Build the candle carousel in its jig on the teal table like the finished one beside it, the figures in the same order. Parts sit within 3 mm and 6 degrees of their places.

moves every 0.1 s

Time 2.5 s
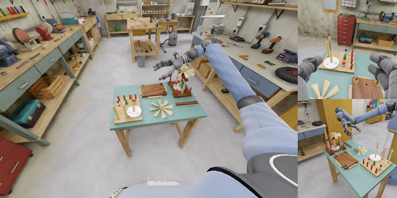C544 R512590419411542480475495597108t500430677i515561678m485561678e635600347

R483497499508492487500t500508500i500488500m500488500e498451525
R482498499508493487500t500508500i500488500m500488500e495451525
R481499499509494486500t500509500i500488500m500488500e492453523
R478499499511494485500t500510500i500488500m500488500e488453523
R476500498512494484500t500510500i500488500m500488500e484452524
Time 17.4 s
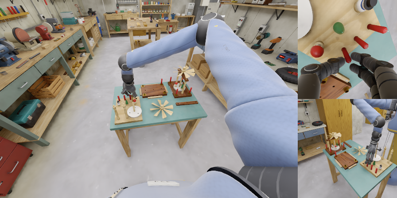C544 R455646419490594534420472554010t500484676i515516678m485516678e561520386

Rt500504500i500496500m500495500
Rt500499500i500501500m500495500
Rt500499500i500501500m500495500
Rm500495500
Rt500502500i500499500m500500499
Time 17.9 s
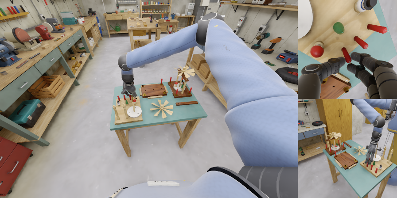C544 R455646419490594534420472554007t500484677i515517678m485509678e561520386

Rt500505498i500496499m500499499
Rt500508497i500493498m500497498
Rt500509496i500492497m500495498
hold
hold
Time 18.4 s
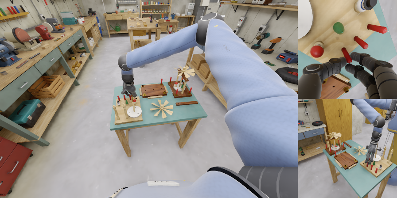C544 R455646419490594534420472554001t500488676i515516678m485505676e561520386

R499488499t500506498
R502477500i500492497
R517472504e521485495
R535474508e539484492
R551479514e552489490
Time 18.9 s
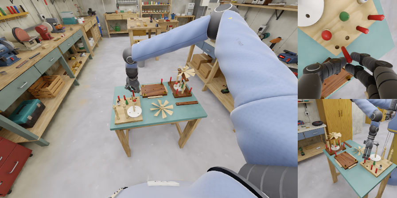C544 R465635422490593534420472553000t500488676i515516678m485505675e570513384

R559486516e558496488
R563492517e560500486
R562495515e557502484
R563495517e558503481
R563497516e556505479
